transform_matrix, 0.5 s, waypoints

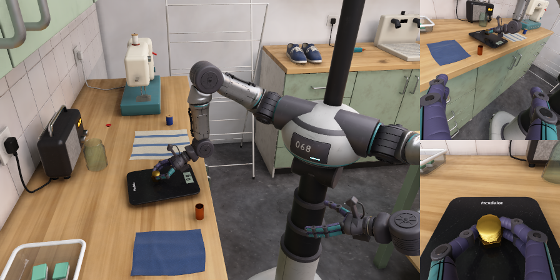R 339 -391 49, 76 -48 -44, -52 -85 3, 19, tips 0 -15 95, 8 14 96, -8 17 97. L 332 120 163, -4 -93 -36, -99 0 10, 83, tips 0 50 96, 8 -49 97, -8 -49 97. Camera 898 252 671, -68 -53 -51, -61 79 0
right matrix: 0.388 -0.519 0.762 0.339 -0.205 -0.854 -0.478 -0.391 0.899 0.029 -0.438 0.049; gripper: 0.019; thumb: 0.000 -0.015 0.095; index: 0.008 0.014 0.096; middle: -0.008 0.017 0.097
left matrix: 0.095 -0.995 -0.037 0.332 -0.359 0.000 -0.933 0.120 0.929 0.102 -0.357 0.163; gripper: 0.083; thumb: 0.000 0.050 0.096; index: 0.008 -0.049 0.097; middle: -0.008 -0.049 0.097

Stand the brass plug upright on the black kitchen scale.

right matrix: 0.337 -0.543 0.769 0.340 -0.216 -0.840 -0.498 -0.391 0.916 0.002 -0.401 0.037; gripper: 0.005; thumb: 0.000 0.002 0.087; index: 0.008 0.002 0.091; middle: -0.008 0.000 0.091
left matrix: 0.094 -0.995 -0.037 0.332 -0.359 0.000 -0.933 0.120 0.929 0.101 -0.357 0.162
